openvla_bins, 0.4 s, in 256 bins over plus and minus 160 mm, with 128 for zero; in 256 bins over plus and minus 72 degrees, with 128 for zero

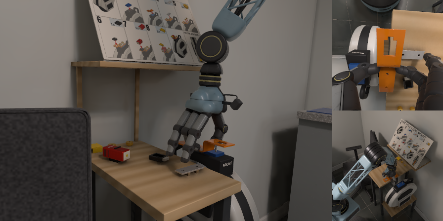R 106 107 719, -7 99 13, -77 3 -63, 35, tips 0 -30 159, 30 99 174, 0 29 160, -30 97 175. Base. Camera 1059, 3 -99 -15

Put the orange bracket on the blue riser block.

153 123 158 128 128 128 34 128 128 128 128 127 129 128 128 128 128 128 128 128 128 128
